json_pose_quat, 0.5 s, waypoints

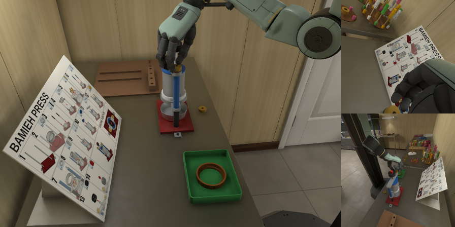R 572 -168 1039, 7 -6 -100, 60 80 -1, 21, tips 15 46 143, 30 86 150, 8 86 150, -13 48 80. Camera 484 563 1408, 12 -79 -61, -99 -14 -1
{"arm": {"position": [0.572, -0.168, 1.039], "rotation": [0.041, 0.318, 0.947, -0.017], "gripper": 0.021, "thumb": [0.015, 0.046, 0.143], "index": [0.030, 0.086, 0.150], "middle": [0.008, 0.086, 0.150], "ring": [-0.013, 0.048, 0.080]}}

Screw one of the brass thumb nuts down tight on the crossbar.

{"arm": {"position": [0.573, -0.166, 1.034], "rotation": [0.040, 0.319, 0.947, -0.012], "gripper": 0.037, "thumb": [0.022, 0.029, 0.149], "index": [0.031, 0.086, 0.150]}}
